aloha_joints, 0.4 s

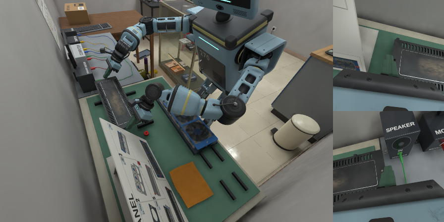R joints 108 38 -89 83 -129 60 55, 712 -241 939, 65 -2 -76, -1 -100 2, 0. L joints 99 30 -74 81 -138 70 53, 713 186 942, 66 2 -75, 1 -100 -3, 0. Torso joints 421. Base. Camera 788 614 1515, -36 -56 -75, -87 48 5
[1.729, 0.521, -1.295, 1.421, -2.409, 1.219, 0.929, 0.00, 1.884, 0.660, -1.546, 1.446, -2.248, 1.056, 0.966, 0.00, 0.421, 0.000, 0.000, 0.000]

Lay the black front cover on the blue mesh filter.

[1.679, 0.730, -1.287, 1.832, -2.420, 1.340, 1.085, 0.00, 1.866, 0.781, -1.534, 1.841, -2.338, 1.224, 1.185, 0.00, 0.423, 0.000, 0.000, 0.000]
